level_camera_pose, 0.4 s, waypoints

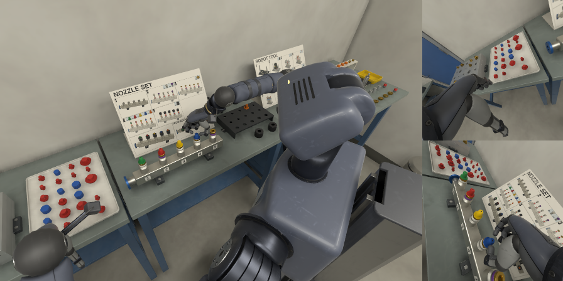R -54 629 675, 0 100 0, -97 0 26, 14, tips 17 26 106, 17 67 108, 7 43 71, -10 40 61, -22 40 56. L -360 593 208, 0 100 0, 83 0 -56, 96, tips 15 12 123, 21 -106 124, 4 -106 125, -13 -107 122, -28 -104 102. Base. Camera 761, 1 70 71, 100 -1 0
R486657419500600500403500526014t500500500i500500500m500500500r500500500l500500500 L410648302500600500583500444096t500500500i500500500m500500500r500500500l500500500 B500500500

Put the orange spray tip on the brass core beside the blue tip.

R494650429500600500403500526014t501501500m500500503r500500503l501499504 L410649302 B500500499
